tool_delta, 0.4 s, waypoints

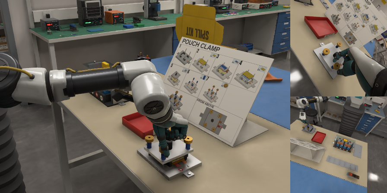R 49 439 669, -1 100 0, 52 0 85, 7, tips -1 30 125, 32 59 126, 7 45 69, -10 41 62, -21 40 56. Base. Camera 514, 0 40 92, 100 1 0

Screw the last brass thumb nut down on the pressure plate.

R500500500500500500493t510509500i493491497m500500499r500500500l500500500 B500500500
